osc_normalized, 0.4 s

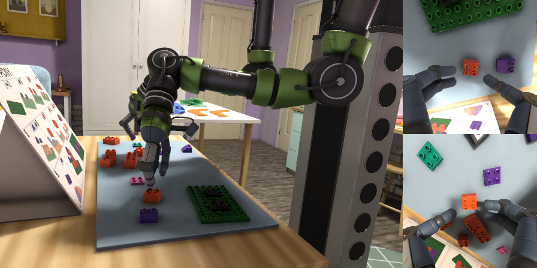R 484 -220 53, 0 0 -100, -81 58 0, 43, tips 0 -31 129, 12 30 131, -12 29 131. L 506 109 54, 0 0 -100, 41 91 0, 44, tips 0 31 130, 12 -30 131, -12 -30 131. Base. Camera 617 661 278, -35 -91 -21, -94 34 7

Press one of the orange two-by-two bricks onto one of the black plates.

[0.000, 0.000, 0.000, 0.000, 0.000, 0.000, 0.31, 0.000, 0.000, 0.000, 0.000, 0.000, 0.000, 0.000, 0.000, 0.000, 0.007, 0.001, -0.111, 0.000, 0.000, 0.000, 0.32, 0.000, 0.000, 0.000, 0.000, 0.000, 0.000, 0.000, 0.000, 0.000, 0.000, 0.000, 0.000]
